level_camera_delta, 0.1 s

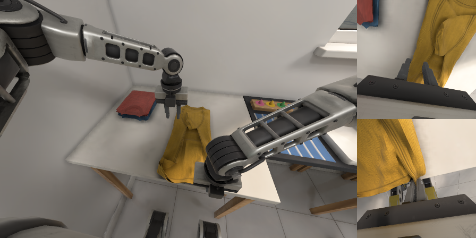R 102 423 115, 5 100 -1, 98 -5 -18, 3. L -22 331 359, 0 100 0, 99 0 -10, 32. Base. Camera 437, 0 70 71, 100 0 0

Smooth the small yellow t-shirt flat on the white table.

R500500500500500500498 L486500475500503500500
